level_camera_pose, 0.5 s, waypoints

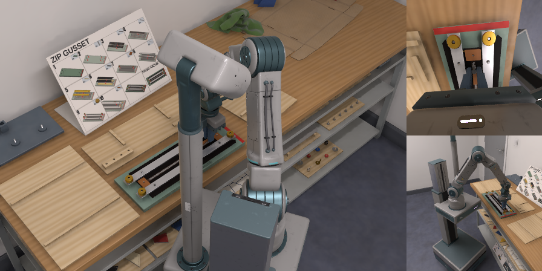R 24 1331 1276, 0 100 1, 66 1 -75, 11. Base. Camera 1379, 0 72 69, 100 0 0
R506833569500600501566501425011 B500500500

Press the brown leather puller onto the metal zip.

R506835569500600501566501425008
